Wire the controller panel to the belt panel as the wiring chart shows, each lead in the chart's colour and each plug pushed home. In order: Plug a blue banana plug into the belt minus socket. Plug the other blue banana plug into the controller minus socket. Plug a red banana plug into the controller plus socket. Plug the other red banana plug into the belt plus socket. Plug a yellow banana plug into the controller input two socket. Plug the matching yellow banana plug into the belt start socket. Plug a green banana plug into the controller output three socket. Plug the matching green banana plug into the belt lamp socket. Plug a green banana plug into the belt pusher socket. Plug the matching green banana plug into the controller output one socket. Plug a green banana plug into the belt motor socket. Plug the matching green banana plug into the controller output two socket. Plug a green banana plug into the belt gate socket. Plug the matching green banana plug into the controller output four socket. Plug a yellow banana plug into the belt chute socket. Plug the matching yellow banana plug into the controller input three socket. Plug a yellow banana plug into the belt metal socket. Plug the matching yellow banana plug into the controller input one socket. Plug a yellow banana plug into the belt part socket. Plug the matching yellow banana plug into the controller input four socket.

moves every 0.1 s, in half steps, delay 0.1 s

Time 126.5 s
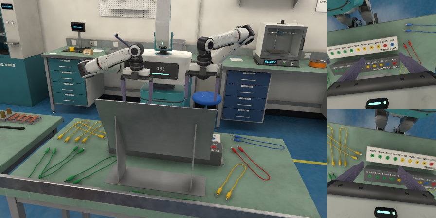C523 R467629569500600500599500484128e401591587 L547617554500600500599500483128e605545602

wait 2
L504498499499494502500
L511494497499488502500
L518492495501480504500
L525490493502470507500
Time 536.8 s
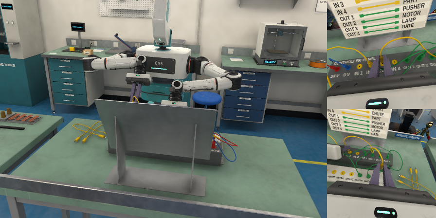C523 R462633570488568427401500516012e395594624 L511653525488564424401500516012e593602584

L500506500
L500508500
L498512501
L499512502
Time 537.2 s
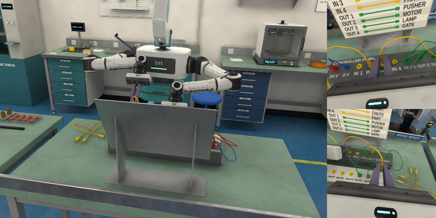C523 R462633570488568427401500516012e395594624 L511654525488564424401500516012e593603584

L499518502
L500522500
L500528500
L500532500
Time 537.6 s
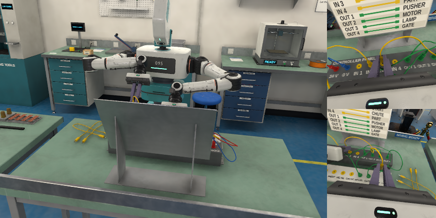C523 R462633571488568427401500516012e395594624 L511654525488562423401500515012e593603584

L499504498502500501500
L499504498504500499500
hold
hold
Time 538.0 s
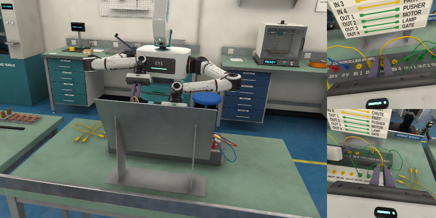C523 R462633570488568427401500516012e395594624 L510654525488563423401500515012e593603584

hold
hold
L499502502504502499500
L499500502
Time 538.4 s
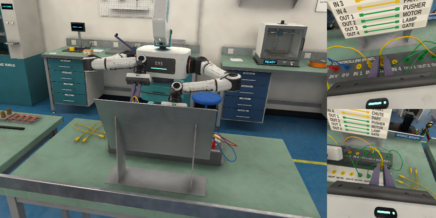C523 R462633570488568427401500516012e395594624 L510654525488563423401500516012e593603584

L499498502
hold
hold
L500498500
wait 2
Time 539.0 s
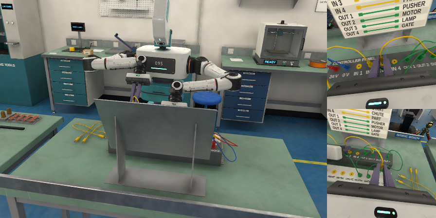C523 R462633570488568427401500516012e395594624 L510654525487564424401500516012e593603584

hold
hold
hold
L501502502
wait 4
L502500501
hold
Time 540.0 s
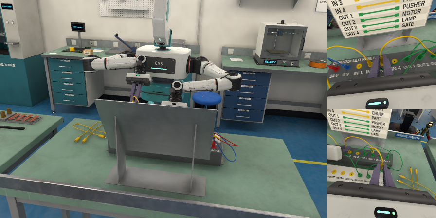C523 R462633570488568427401500516012e395594624 L511654525487564424401500516012e593603584

hold
hold
L500502500
L500504500
L500508500
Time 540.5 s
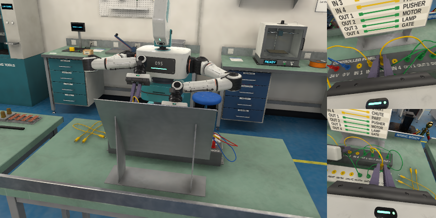C523 R462633570488568427401500516012e395594624 L511654525487564424401500516012e593603584

L500508500
L502510501
L502508501
L502508501
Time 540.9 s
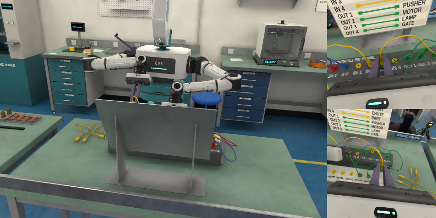C523 R462633570488568427401500516012e395594624 L511655525487564424401500516012e593604584

L502508501502500499500
L502508501
L502506501
L502506501
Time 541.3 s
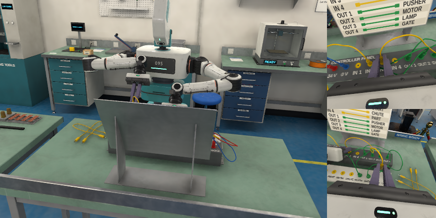C523 R462633570488568427401500516012e395594624 L511656525487564424401500517012e593604584

L502508501
hold
L502506501
L502508501
hold
L502510501
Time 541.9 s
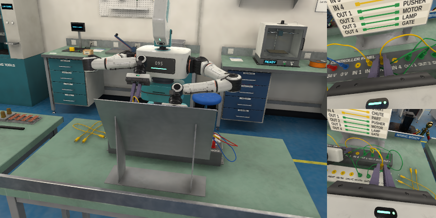C523 R462633570488568427401500516012e395594624 L511657525487564424401500517012e593604584

hold
hold
L502510499
hold
L502510501
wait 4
L502512501
L500514500500502500500
hold
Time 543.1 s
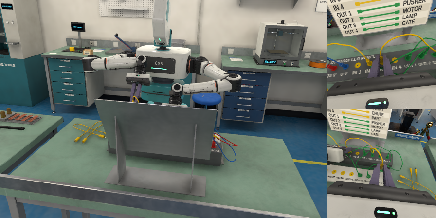C523 R462633570488568427401500516012e395594624 L511657525487564424401500517012e593605584

L500516500
L500518500
L502518501
L502516501502500501500
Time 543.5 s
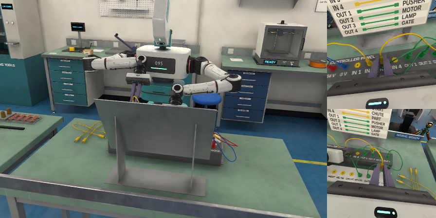C523 R462633570488568427401500516012e395594624 L511658525486563424402500517012e594605585

L500516500
L500518500501500498500
hold
L502520499
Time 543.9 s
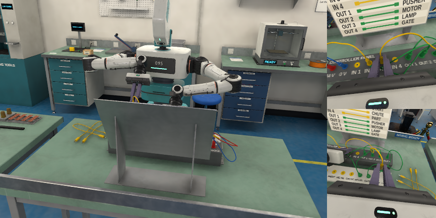C523 R462633571488568427401500516012e395594624 L511658525486562423402500517012e594606585

L502522499
hold
L502522501502498499500
L501502498500500500500
hold
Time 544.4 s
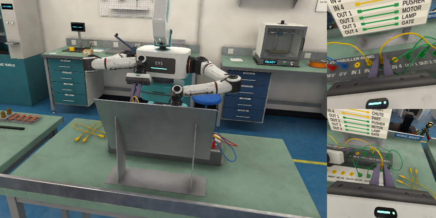C523 R462633570488568427401500516012e395594624 L511658526486561422402500517012e594606585

hold
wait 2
L499502498500500500515
hold
hold
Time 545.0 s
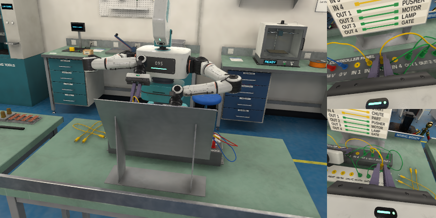C523 R462633570488568427401500516012e395594624 L511658525486562423402500518012e594606585

hold
L501502498
L500500500
hold
hold
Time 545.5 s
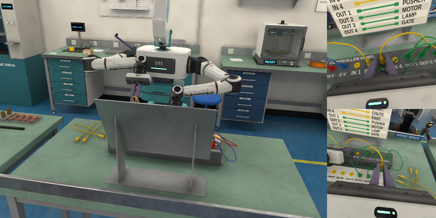C523 R462633570488568427401500516012e395594624 L511658525486562423402500518027e594606585

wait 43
L502496507504500499500
L503488518511500497500
L506478531522500496500
R502500501 L508470544531500494500
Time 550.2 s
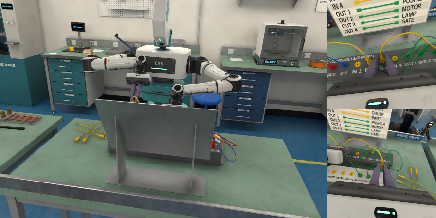C523 R462633570488568427401500516012e395594624 L511657528487567427402500518027e594603585

R518500497 L511464555538500492500
R539502495 L511462562544500492500
R570502489e566468461 L512458564548500491500
R594504484e593456454 L511450564546500491500
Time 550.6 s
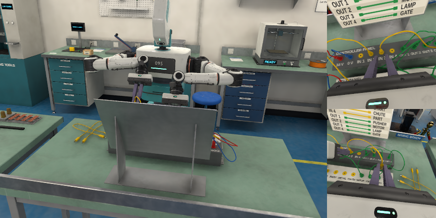C523 R468633569488568428401500516012e404591619 L513649540491586449402500518027e593595584

R609504484e604454458 L508432550535500494500
R609510484e608474465 L506418531522500496500
R596528484e598504472 L512410510511500497500
R581550488e579526479 L523414492504500499503
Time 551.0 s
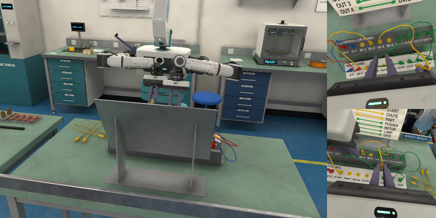C523 R488635566487568428401499517012e422585612 L515636549494595469402500518027e591588584

R561568491 L547434474
R543580494 L572456461
R526576495 L587472451
R513564498 L587482451e546498528
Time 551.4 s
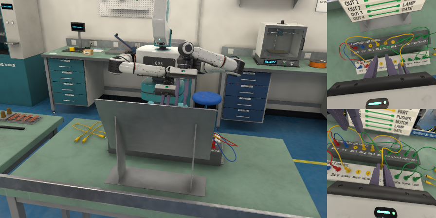C523 R502648564488568427401500517012e436593608 L525621544494595471402499518027e595584587

R504548499 L567488463e530498519
R500534500 L542490477e518500511
R498518499 L520496487
R500508500
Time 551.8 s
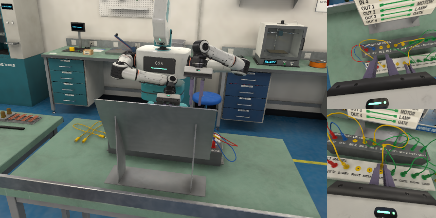C523 R504659564488568427401500516012e439599608 L540618537494596471402499518030e602584591

hold
hold
hold
hold
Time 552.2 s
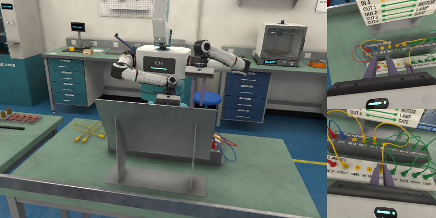C523 R504661564488568427401500516012e439599608 L541617536494595471402500518030e603584592

hold
hold
R498500501
R497502503
R497502503
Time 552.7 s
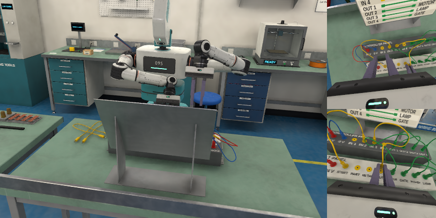C523 R504661564488568427401500516012e439599608 L541617536494595471402500518030e603584592

R498502501
hold
R500504500
R500508500
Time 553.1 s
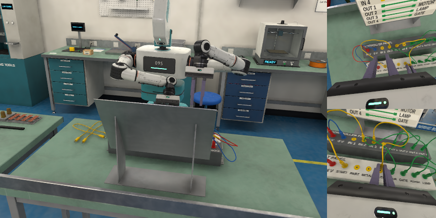C523 R503661564488568427401500516012e438599608 L541617536494595471402500518030e603584592

R500510500
R500510500
R499510502
R499512502
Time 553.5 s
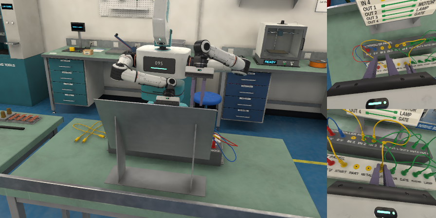C523 R503663564488568427401500516012e438600608 L541617536494595471402500518030e603584592

R498512499
R498512499
R498514499 L500500500
R498514499
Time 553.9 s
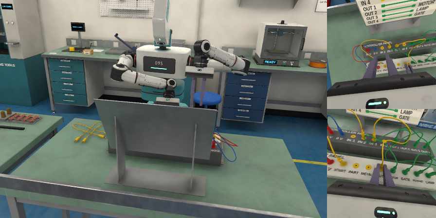C523 R504665565489567427401501516012e438601608 L541617536494595471402500518030e603584592

R498516499
R498520499
R498522499
R498522499
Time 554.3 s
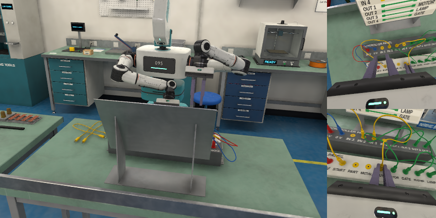C523 R504667565488567426401500516013e439603608 L541617536494595471402500518030e603584592

R498524499
R501502498502500501500
R498502499504500499500
hold
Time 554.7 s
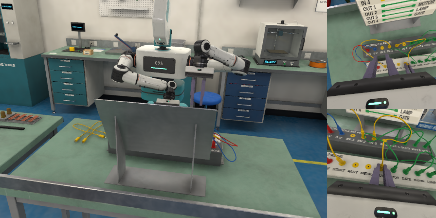C523 R504667564488566426401500516012e439603608 L541618536494595471402500518030e603584592

hold
R500502500
hold
R500502500502500501515
R499502502504500501500
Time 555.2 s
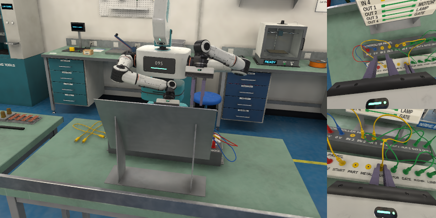C523 R504667564488567427401500516012e439603608 L541617536494595471402500518030e603584592

hold
hold
hold
R500494506504500499500
